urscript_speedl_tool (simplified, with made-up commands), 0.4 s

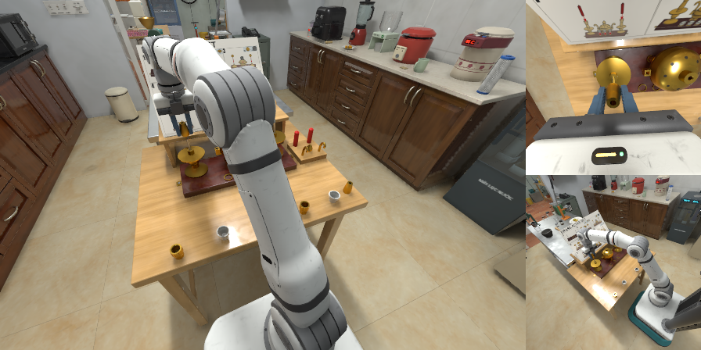R -255 349 585, 0 100 0, 93 0 36, 28. Base. Head -23 43. Camera 550, 0 68 73, 100 0 0

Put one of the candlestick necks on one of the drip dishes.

speedl(in_tool([0.001, 0.001, 0.021, 0.00, 0.00, 0.00]), a=5)
rq_move(255)
set_base([0.000, 0.000, 0.000])
set_head([0.00, 0.00])
